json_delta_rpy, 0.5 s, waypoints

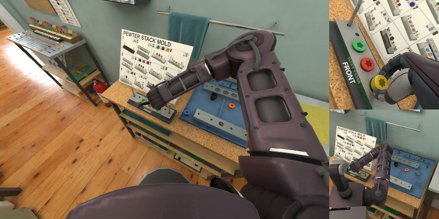R 467 20 51, 0 0 -100, 100 -3 0, 26, tips 13 21 104, 20 59 105, 6 59 105, -9 35 47, -18 35 43. Base. Camera 123 -4 509, 57 -2 -82, -3 -100 0

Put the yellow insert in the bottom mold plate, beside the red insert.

{"arm": {"position": {"x": -0.2, "y": -0.4, "z": -8.4}, "grip": 0.14, "thumb": {"thumb_x": 1.0, "thumb_y": 4.5, "thumb_z": -1.0}, "index": {"index_x": 0.0, "index_y": -3.0, "index_z": -0.5}, "middle": {"middle_x": 0.0, "middle_y": -3.0, "middle_z": -1.0}, "ring": {"ring_x": -0.2, "ring_y": 0.2, "ring_z": -0.1}, "little": {"little_x": 0.3, "little_y": 0.0, "little_z": -0.2}}, "base": {"forward": 0.0, "left": 0.1, "turn_left": 0.0}}
